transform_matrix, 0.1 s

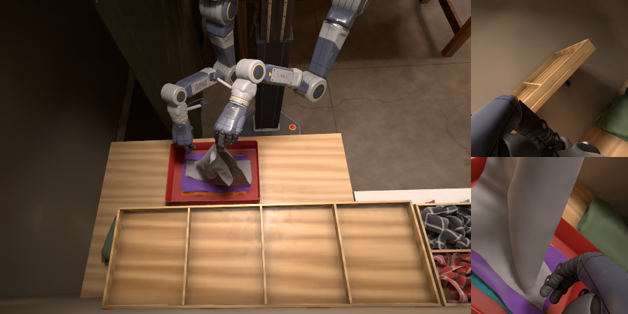R 370 -366 162, -21 -1 -98, 98 4 -21, 28, tips 15 25 124, 23 68 125, 6 69 125, -10 40 66, -21 39 60. L 506 -214 386, 38 -18 -91, -82 39 -42, 0, tips 15 -44 124, 25 -50 126, 6 -45 123, -11 -43 56, -22 -42 51. Base. Camera 884 -131 1134, -41 -5 -91, 1 100 -6
right matrix: -0.039 0.977 -0.209 0.370 0.999 0.038 -0.007 -0.366 0.001 -0.209 -0.978 0.162; gripper: 0.028; thumb: 0.015 0.025 0.124; index: 0.023 0.068 0.125; middle: 0.006 0.069 0.125; ring: -0.010 0.040 0.066; little: -0.021 0.039 0.060
left matrix: -0.434 -0.816 0.382 0.506 -0.901 0.394 -0.182 -0.214 -0.002 -0.423 -0.906 0.386; gripper: 0.000; thumb: 0.015 -0.044 0.124; index: 0.025 -0.050 0.126; middle: 0.006 -0.045 0.123; ring: -0.011 -0.043 0.056; little: -0.022 -0.042 0.051
base: 0.000 0.000 0.000

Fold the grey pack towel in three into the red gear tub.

right matrix: -0.041 0.977 -0.211 0.370 0.999 0.040 -0.007 -0.366 0.002 -0.212 -0.977 0.162; gripper: 0.034; thumb: 0.015 0.022 0.124; index: 0.023 0.071 0.125; middle: 0.006 0.071 0.125
left matrix: -0.434 -0.799 0.417 0.505 -0.901 0.387 -0.197 -0.220 -0.004 -0.461 -0.887 0.415; thumb: 0.021 -0.085 0.098; index: 0.016 -0.027 0.114; middle: 0.004 -0.030 0.112; little: -0.021 -0.042 0.051
